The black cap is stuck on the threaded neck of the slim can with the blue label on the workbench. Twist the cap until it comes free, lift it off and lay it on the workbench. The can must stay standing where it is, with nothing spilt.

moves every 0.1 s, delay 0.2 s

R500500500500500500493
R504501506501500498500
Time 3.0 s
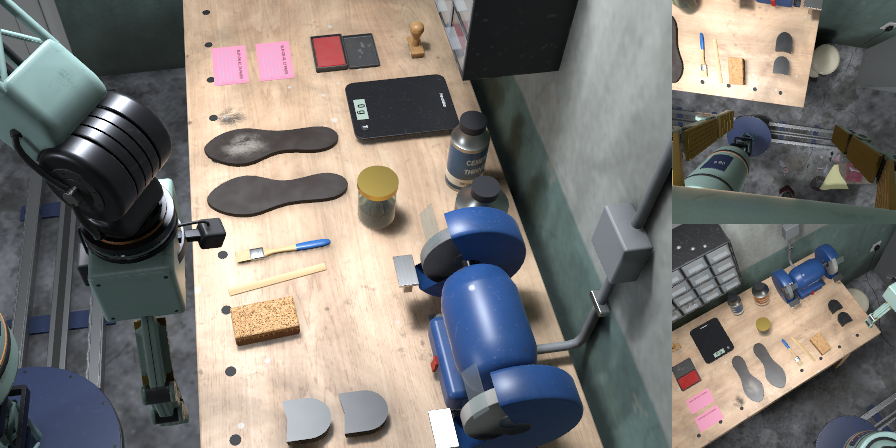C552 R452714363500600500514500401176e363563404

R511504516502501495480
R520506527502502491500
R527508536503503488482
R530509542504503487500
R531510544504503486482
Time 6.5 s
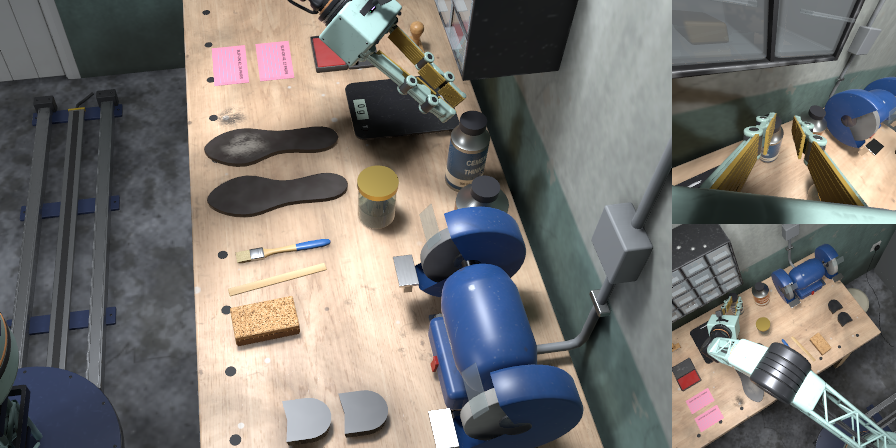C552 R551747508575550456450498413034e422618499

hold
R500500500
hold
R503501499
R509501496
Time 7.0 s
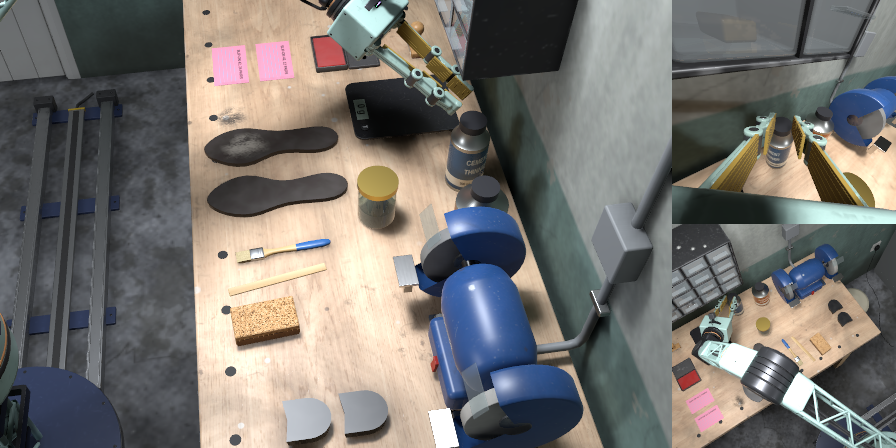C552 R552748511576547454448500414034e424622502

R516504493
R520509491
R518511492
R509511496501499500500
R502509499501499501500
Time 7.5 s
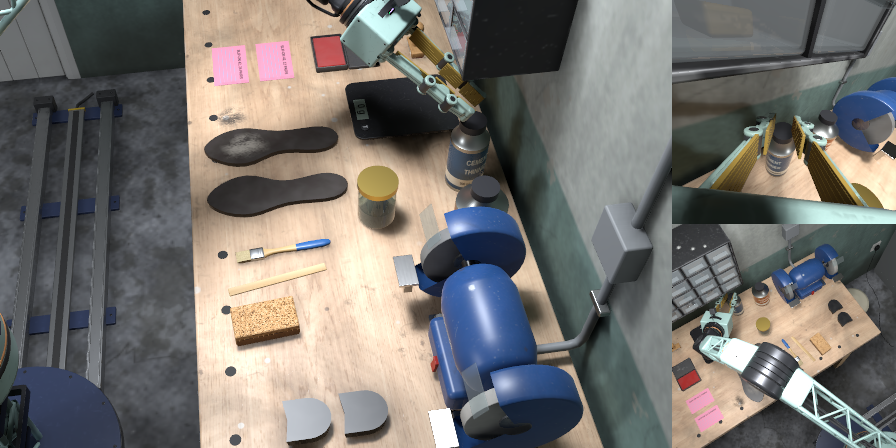C552 R560751508575547454448500415034e429626500

R500509500501499501500
R500511500501499502500
R500511500
hold
hold
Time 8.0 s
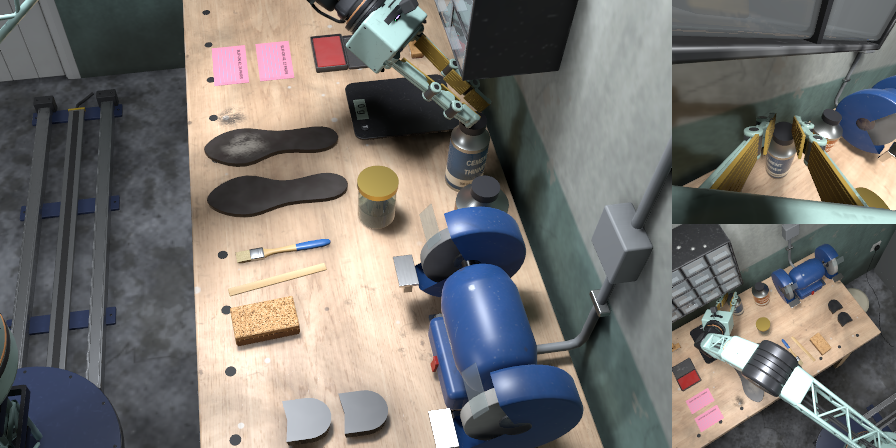C552 R561752508575548454448500414034e430627500

R500515500502500502500
R500518499
R500520499502499503500
R500521499
R501521499503499504500
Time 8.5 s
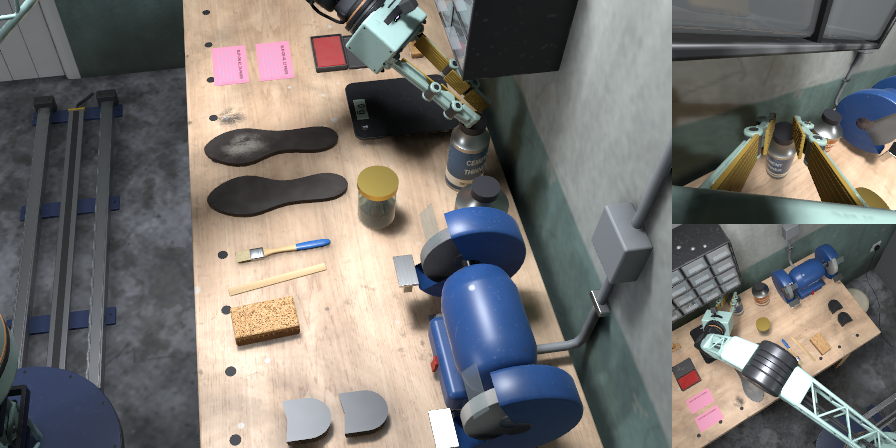C552 R560752508576547454449500414034e430627500

R500521499503497504500
R500521499503495504500
R500521499502494504500
R501521498502492504500
R501521498502490504500
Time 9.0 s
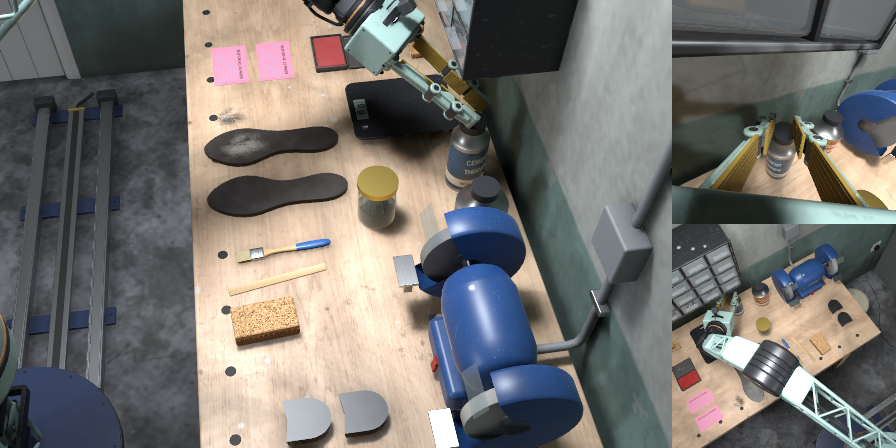C552 R560752508577547457452500412034e429626499

R500520498503488504500
R501519498502487504500
R501518498502484504500
R501517497502481505500
R501515497502479505500
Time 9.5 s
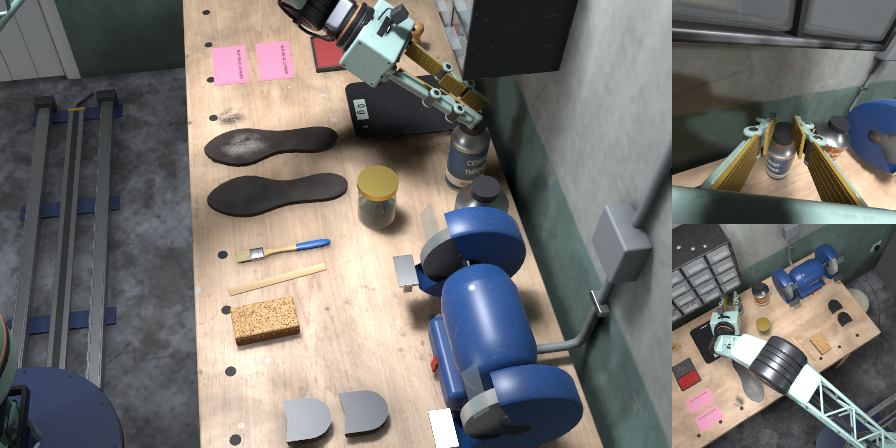C552 R560752507585546475472500404034e428620493

R500514497501479504500
R500514498501480504500
R500513498501480504500
R500513497501480505500
R501513498500480505500
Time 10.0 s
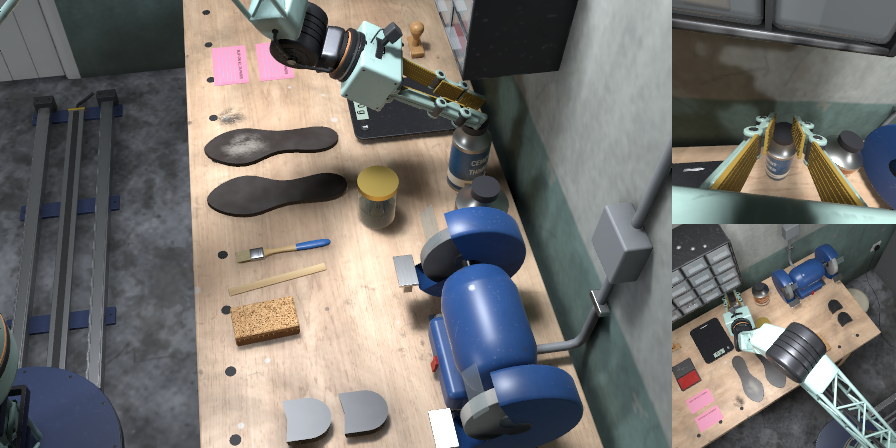C552 R560752506589546504505499400034e430613478

R501513498500480504500
R501513498500480504500
R501513498500480504500
R502513498500480503500
R502513498500480503500
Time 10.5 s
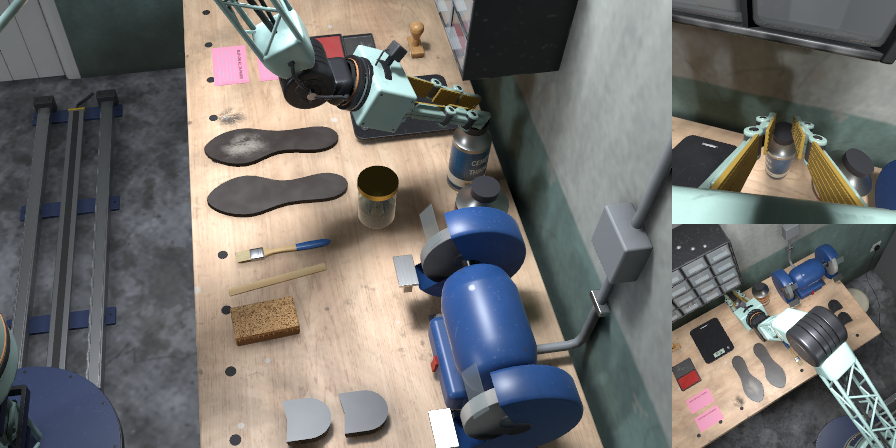C552 R560752505583547529533499406034e434610462

R502513498500480503500
R502513499500479503500
R503513499500479502500
R503513499500479502500
R502513499499480501500
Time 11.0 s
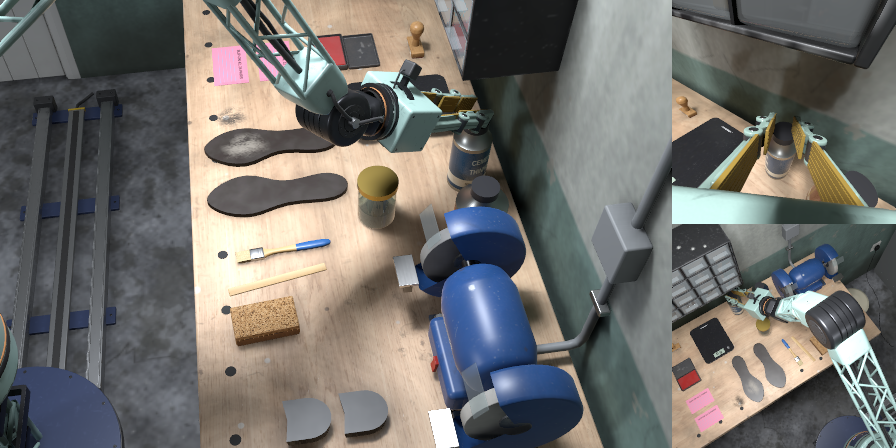C552 R561752504569548555563499422034e440613447

R503513499499480501500
R503513500500480501500
R503513500500481501500
R502514500499485501500
R502511501499490501500
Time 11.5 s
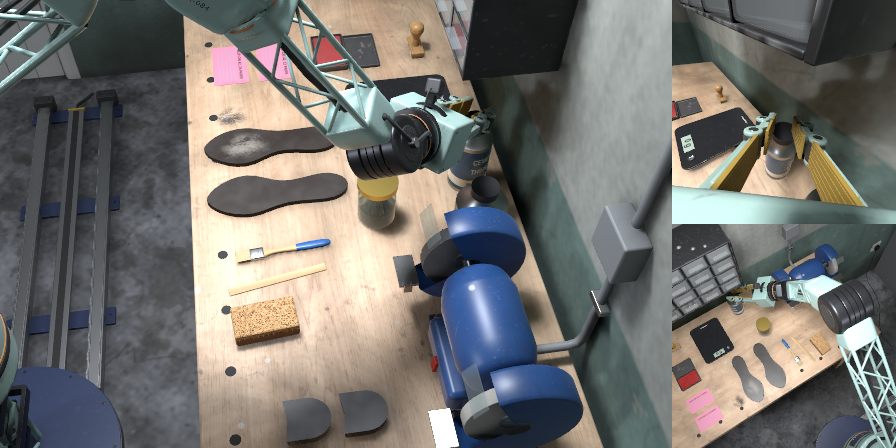C552 R561752503547548574585500447034e448620434

R501506502500495500500
R501501502501499499500
R501497502
R501495502500502500526
R499496501500506500500
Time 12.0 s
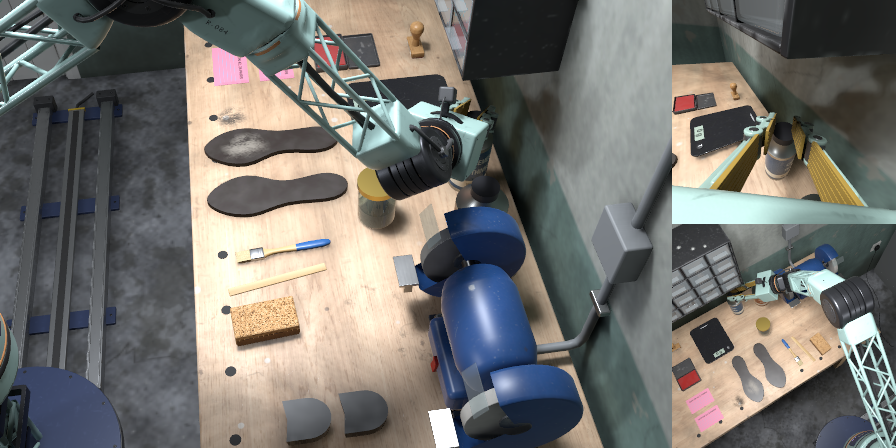C552 R562751503540547579589500455034e450623432

R498498501500512500500
R498499501500517500500
R498500502500519500500
R498501502499520500500
R498501502499520500500
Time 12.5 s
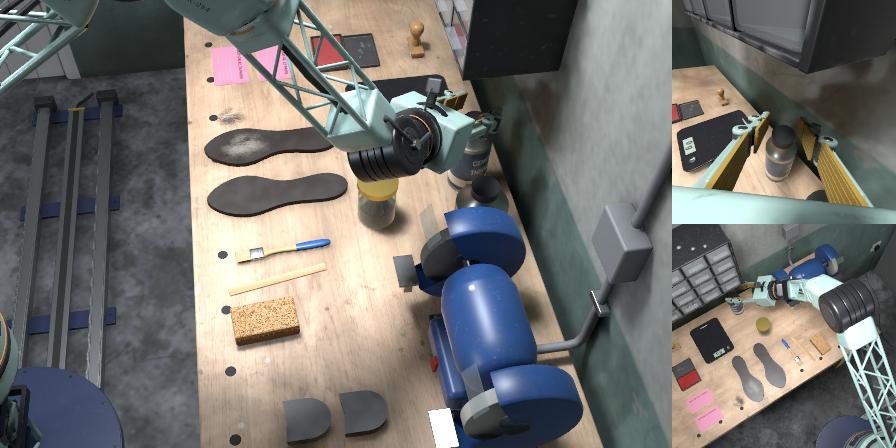C552 R561750504556546569578500437059e444616438

R498500502499520500500
R498501501499520501500
R499501502498519501500
R499501502498519500500
R499500502499519500500
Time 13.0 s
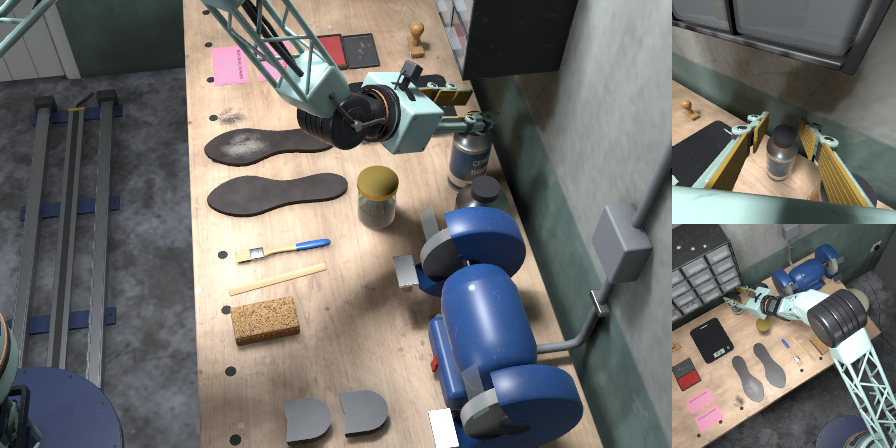C552 R561750504576547545551501414059e437611451

R499501502499520500500
R499501502499520500500
R499502503498520500500
R500503502498520500500
R500504502498520500500
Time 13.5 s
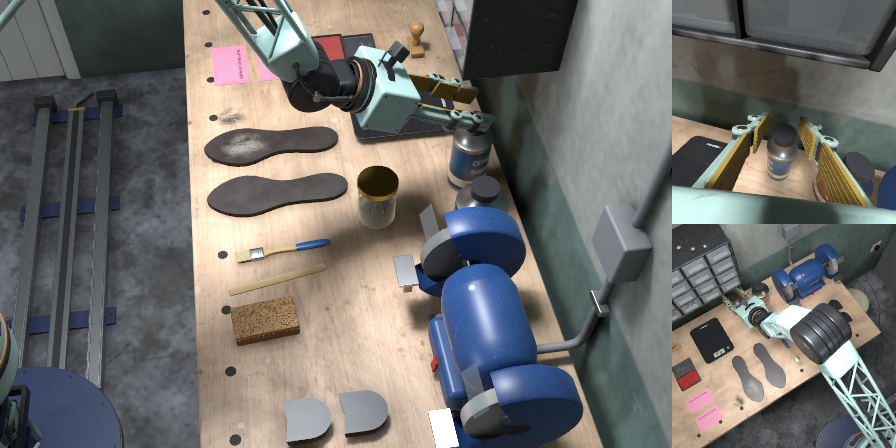C552 R560751505585547522525501403059e432609466

R500505502499521499500
R500505502499522499500
R501506503499522500500
R501506502498522500500
R500506502498522500500
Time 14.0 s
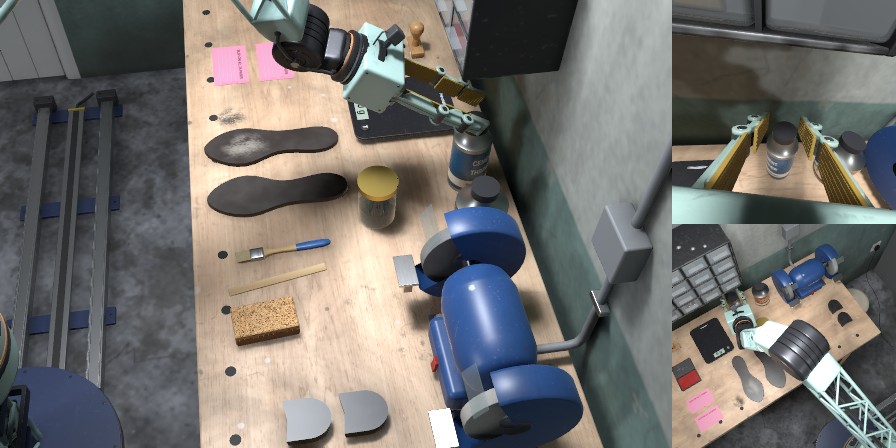C552 R561753506588547493491501400059e429614482

R500506502499521500500
R500505502499519500500
R500503501499515499500
R500502501499509499500
R500500500499504499500
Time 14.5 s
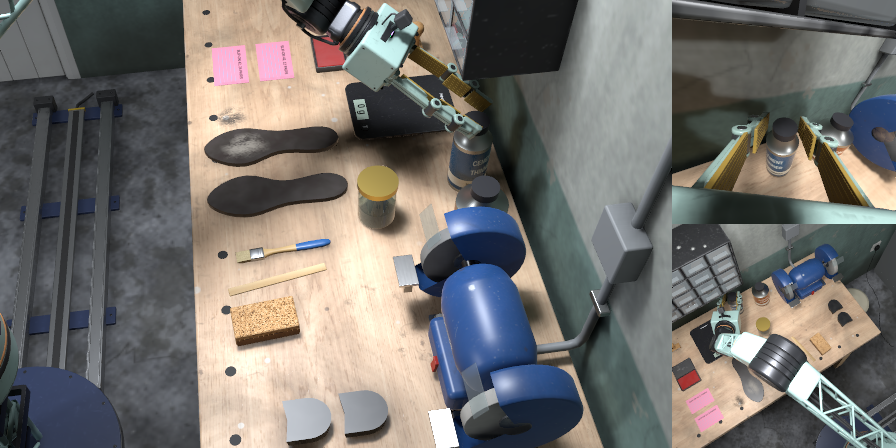C552 R561755507581548465460501408059e430624496

hold
hold
R500500498
R500500496
R501500496
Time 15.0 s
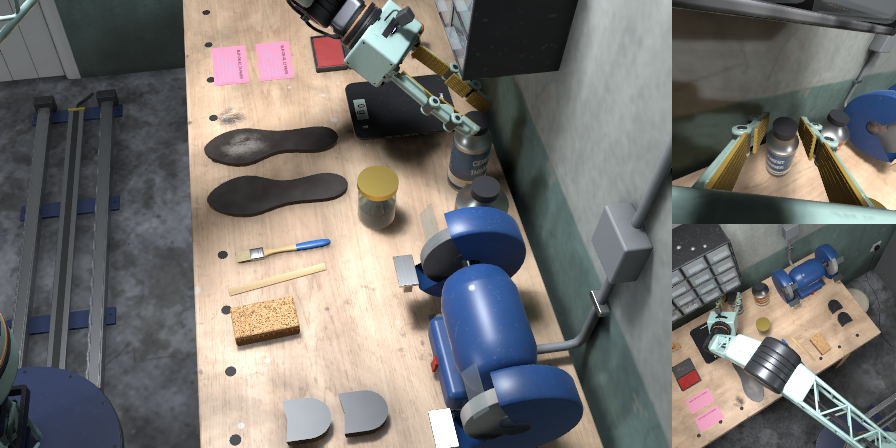C552 R561755507580547462457500410059e430626498

hold
hold
R500500500500501500477
hold
hold
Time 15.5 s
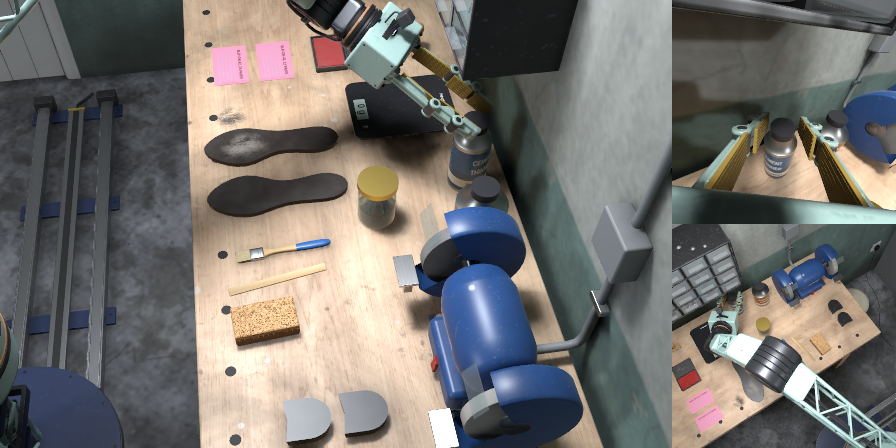C552 R561755506580547461456500410059e430626497

hold
hold
hold
hold
hold
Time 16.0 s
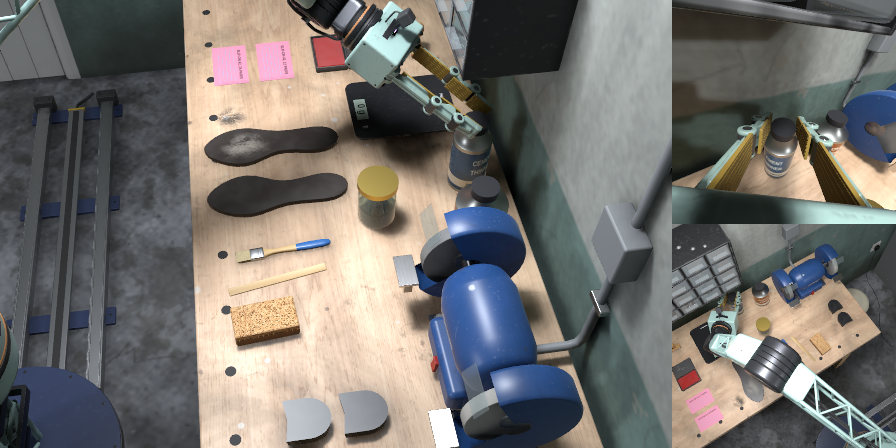C552 R561755506579547461456500410047e430626497

R500501500
R500507500501500502500
R500512500501499503500
R499514499501495502500
R499513499501491502500
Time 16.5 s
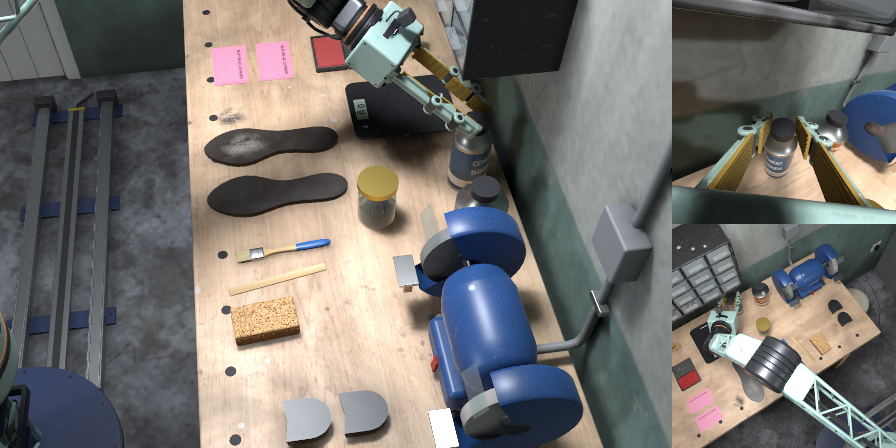C552 R561756506579547462457500410047e431626497

R500513498501486503500
R500513497501483504500
R500513497501480504500
R500513497501480504500
R501513497500481505500
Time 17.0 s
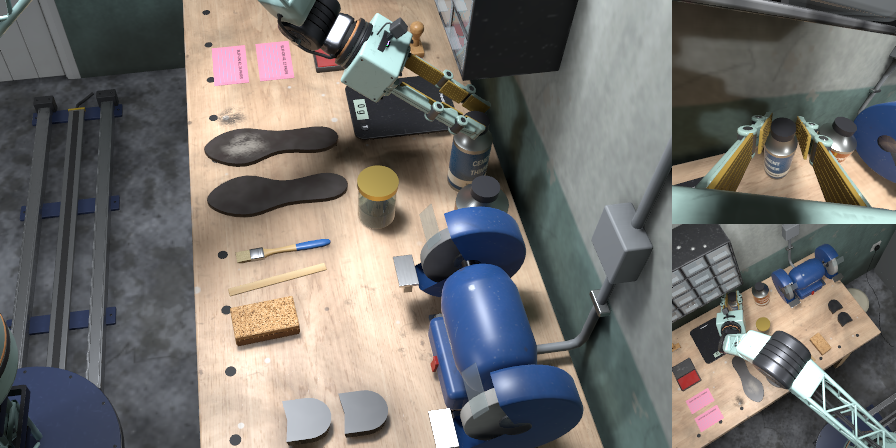C552 R561756505588545486484500401047e431619488

R501513497500481505500
R501513497500481505500
R501513498499480503500
R501513498499481503500
R501513498499481503500
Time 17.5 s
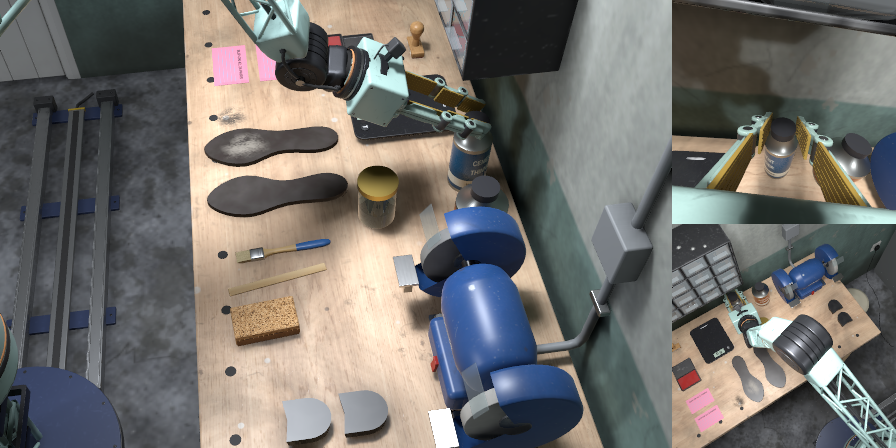C552 R561756505588546512514500401047e434614472

R501513498499481503500
R501513498499481503500
R501512498499481503500
R501512498498481502500
R502512499498480501500
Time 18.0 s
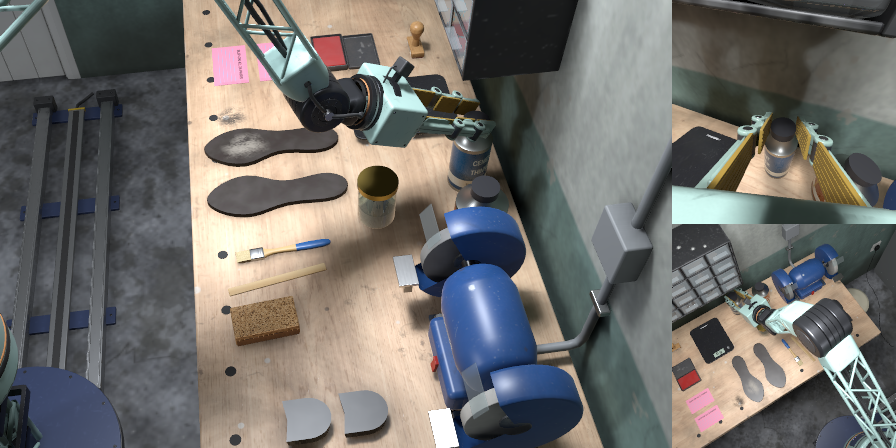C552 R561756504579547539544501410047e438613456

R502512499499480501500
R502512499499480501500
R502512499499480501500
R502512499499480501500
R502512499499480500500
